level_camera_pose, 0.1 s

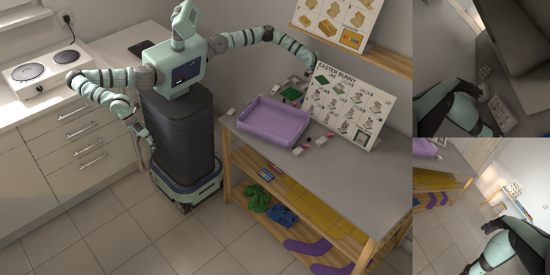R -312 1085 1089, 0 100 0, 76 0 -65, 81, tips 13 -10 103, 18 89 104, 3 90 105. L 598 1240 1613, 0 100 0, -88 0 48, 76, tips 13 5 104, 18 -84 106, 3 -84 105. Base. Camera 1298, -3 70 72, 100 5 0
R422771522500600500576500435081t500500500i500500500m500500500 L649810653500600500412500548076t500500500i500500500m500500500 B500500500

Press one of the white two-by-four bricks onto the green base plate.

L648811650500600500413500549076i500501500
